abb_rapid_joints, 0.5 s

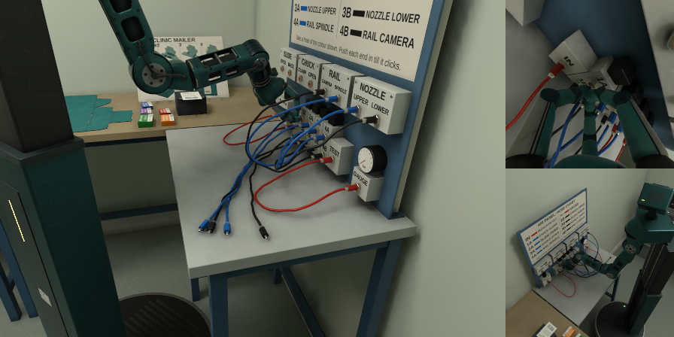R joints 30 10 92 28 -73 60, 530 -239 120, 50 -52 -69, -38 -85 37, 0, tips 0 -11 150, 0 0 145, -10 6 151. Torso joints 828. Base. Camera -360 -697 444, 73 50 -46, 57 -82 2
MoveAbsJ [30.1,10.0,92.3,27.6,-72.8,59.9], vmax, fine, tool0;
g_MoveTo 0.0;
Set_thumb [0.0,-11.0,150.0];
Set_index [0.0,0.0,145.0];
Set_middle [-10.5,6.0,150.8];
Set_torso [828.4];
Set_base [0.0,0.0,0.0];

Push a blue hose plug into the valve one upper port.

MoveAbsJ [30.2,11.5,90.1,27.8,-72.0,59.2], vmax, fine, tool0;
g_MoveTo 19.3;
Set_thumb [0.0,9.3,137.7];
Set_index [-15.4,-8.2,131.8];
Set_middle [16.5,-9.0,128.8];
